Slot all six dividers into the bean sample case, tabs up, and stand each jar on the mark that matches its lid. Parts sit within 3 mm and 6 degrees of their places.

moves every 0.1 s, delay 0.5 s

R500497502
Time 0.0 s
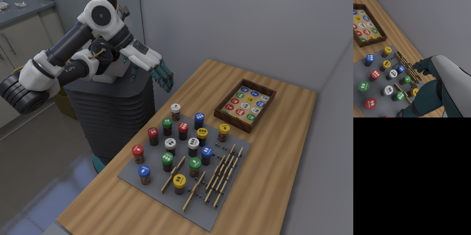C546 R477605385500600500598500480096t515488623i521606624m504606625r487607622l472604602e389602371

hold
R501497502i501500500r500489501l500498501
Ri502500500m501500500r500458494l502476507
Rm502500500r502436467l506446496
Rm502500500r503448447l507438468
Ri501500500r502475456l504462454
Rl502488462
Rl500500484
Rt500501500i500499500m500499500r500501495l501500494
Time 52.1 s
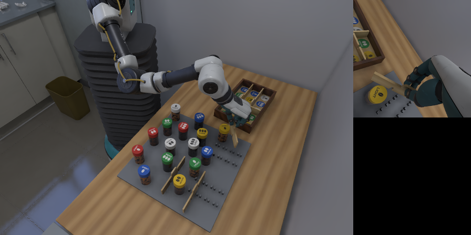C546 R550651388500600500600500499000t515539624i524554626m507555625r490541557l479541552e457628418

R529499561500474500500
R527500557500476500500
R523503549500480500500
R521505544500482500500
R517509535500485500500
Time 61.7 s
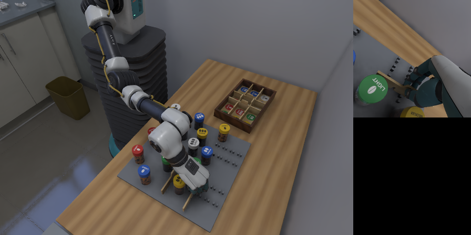C546 R512672335500600500586500448001t515539624i524554626m506555625r490540563l479540556e447628414

R532497560500474501500
R533498562500473500500m500495498r500501498l500501498
R533499562501473500500
R533499561501473500500
R533498561500473500500r499501499
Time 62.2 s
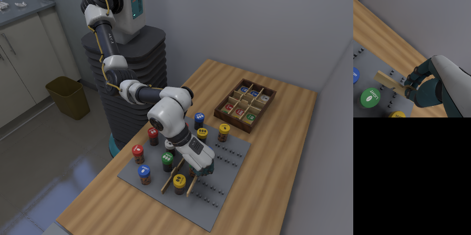C546 R515651341500600500590500456001t515539624i524554625m506554625r490541559l479540553e447625412

R533498561500473500500
R533498560500474500500
R534498561501473500500
R533498560501473500500
R532498560500474500500
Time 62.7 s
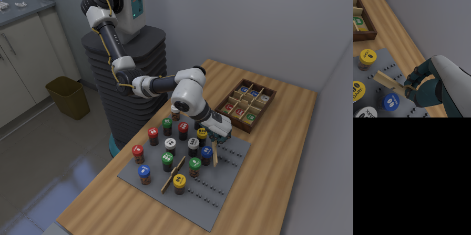C546 R531651369500600500600500498001t515539624i524554625m507555625r490542557l478542551e455631420

R530500556500476500500
R527502551500478500500
R524504545500480500500
R521505539500483500500
R516509532500486500500
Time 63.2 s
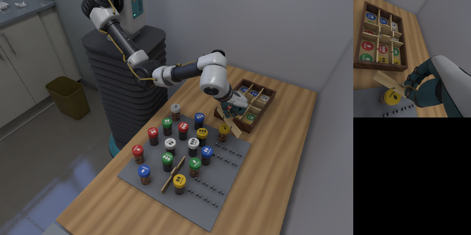C546 R548651398500600500591500542001t515539624i524554625m507555625r490542556l478542551e471630433

R513511526500489500500
R509513518500492500500
R505513511
R501508505500498499500
hold
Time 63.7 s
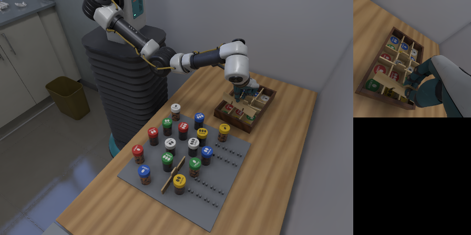C546 R561653421499600500570501572001t515539624i524554625m507555625r490543556l478542551e484624445

hold
hold
hold
R499505501503502495500
R498511501505504491500
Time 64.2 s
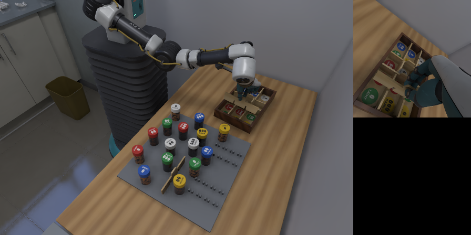C546 R565659429499600500560500580001t515539624i524554625m507555625r490543556l478542551e488621449

R496517501
R498515501502502496500
R499516502
R500516502
R500516502
